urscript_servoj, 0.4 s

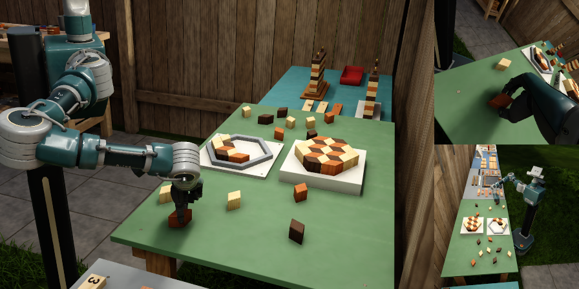R joints 95 121 -111 115 119 -71 -88, 227 -412 35, 0 0 -100, 32 95 0, 32, tips 15 23 125, 24 69 126, 6 69 126, -10 41 66, -22 40 59. Torso joints 681. Base. Camera -20 -1319 650, 32 85 -41, 94 -35 1
servoj([1.6551, 2.1179, -1.9304, 2.0016, 2.0729, -1.2349, -1.5314])
rq_move(171)
set_thumb([0.015, 0.023, 0.125])
set_index([0.024, 0.069, 0.126])
set_middle([0.006, 0.069, 0.126])
set_ring([-0.010, 0.041, 0.066])
set_little([-0.022, 0.040, 0.059])
set_torso([0.681])
set_base([0.000, 0.000, 0.0000])

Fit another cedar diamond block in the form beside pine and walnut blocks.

servoj([1.6466, 2.1306, -1.8531, 2.0229, 2.0907, -1.2854, -1.4919])
rq_move(215)
set_thumb([0.016, 0.035, 0.122])
set_index([0.023, 0.063, 0.124])
set_middle([0.006, 0.064, 0.124])
set_ring([-0.010, 0.041, 0.062])
set_little([-0.021, 0.040, 0.056])
set_base([0.000, 0.000, 0.0003])
